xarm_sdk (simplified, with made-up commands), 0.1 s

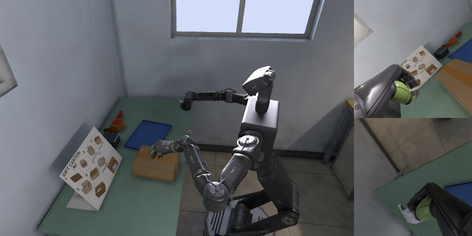R 598 -472 159, 56 -79 -26, -14 21 -97, 0, tips 14 43 122, 21 49 125, 5 49 125, -12 43 120, -27 49 109. L 482 291 298, 38 0 -93, -93 0 -38, 10, tips 15 -34 125, 21 -59 125, 4 -59 125, -12 -60 122, -28 -62 109. Base. Camera 36 1123 1177, 31 -76 -57, -93 -36 -1
right.set_servo_cartesian([597.6, -472.4, 159.4, -104.8, 0.5, -144.8])
right.set_gripper_position(0)
right.move_thumb(14.0, 43.1, 122.4)
right.move_index(21.4, 48.7, 125.1)
right.move_middle(4.9, 49.3, 124.6)
right.move_ring(-11.9, 43.4, 119.8)
right.move_little(-27.3, 49.2, 109.1)
left.set_servo_cartesian([482.1, 291.0, 298.1, -157.8, 0.1, -90.0])
left.set_gripper_position(88)
left.move_thumb(14.9, -34.3, 124.6)
left.move_index(21.0, -59.3, 125.4)
left.move_middle(3.9, -59.0, 125.4)
left.move_ring(-12.4, -60.0, 122.0)
left.move_little(-27.5, -61.6, 109.0)
base.move(0.0, 0.0, 0.0)

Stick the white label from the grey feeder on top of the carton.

right.set_servo_cartesian([597.5, -472.7, 159.3, -104.8, 0.5, -144.9])
right.move_thumb(22.9, 68.1, 109.4)
right.move_index(18.8, 29.2, 115.0)
right.move_middle(4.6, 41.0, 119.3)
right.move_ring(-11.9, 43.5, 119.8)
right.move_little(-27.3, 49.1, 109.1)
left.set_servo_cartesian([482.0, 290.6, 298.3, -157.8, 0.2, -90.0])
left.move_thumb(15.0, -33.9, 124.6)
left.move_index(20.7, -58.9, 125.4)
left.move_middle(3.9, -59.2, 125.5)
left.move_ring(-12.4, -59.9, 122.0)
left.move_little(-27.6, -61.5, 109.0)
base.move(0.8, 21.1, -2.9)
